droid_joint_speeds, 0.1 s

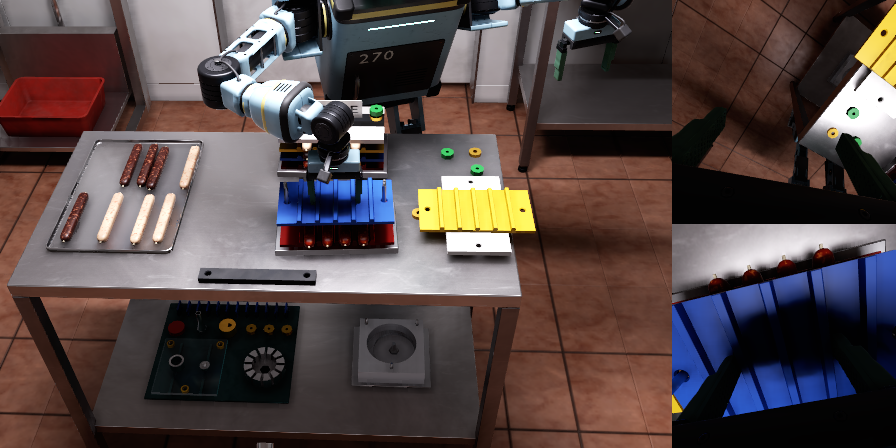R joints 116 45 -89 93 -88 92 60, 540 -260 110, -2 0 -100, -22 -98 0, 91. L joints 140 60 -88 102 108 -110 49, 453 342 291, 1 0 -100, 7 -100 0, 110. Torso joints 427. Base. Camera 1788 -500 1228, -71 14 -69, 22 98 -3

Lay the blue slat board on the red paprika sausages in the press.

[-0.18, 0.00, -0.05, 0.00, -0.14, -0.18, 0.00, 0.36, 0.00, 0.00, 0.00, 0.00, 0.00, 0.00, 0.00, 0.00, 0.000, 0.000, 0.000, 0.00]
